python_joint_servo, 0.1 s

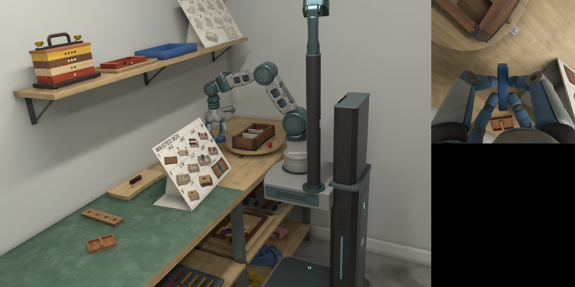R joints 65 -74 23 88 0 68 -77, 545 -88 122, 1 0 -100, 8 100 0, 29, tips 0 -24 157, 23 0 157, 0 23 158, -24 0 157. Torso joints 578. Base. Camera -528 1539 817, 52 -78 -35, -85 -52 -9
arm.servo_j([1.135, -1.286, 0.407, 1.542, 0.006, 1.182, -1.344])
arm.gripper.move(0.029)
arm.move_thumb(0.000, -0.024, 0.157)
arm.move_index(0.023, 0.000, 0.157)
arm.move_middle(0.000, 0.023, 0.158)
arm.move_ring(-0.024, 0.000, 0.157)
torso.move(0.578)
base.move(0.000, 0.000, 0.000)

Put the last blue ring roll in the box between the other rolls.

arm.servo_j([1.227, -1.286, 0.350, 1.522, 0.009, 1.270, -1.295])
arm.gripper.move(0.014)
arm.move_thumb(0.000, -0.018, 0.154)
arm.move_index(0.011, 0.000, 0.152)
arm.move_middle(0.000, 0.011, 0.152)
arm.move_ring(-0.011, 0.000, 0.152)
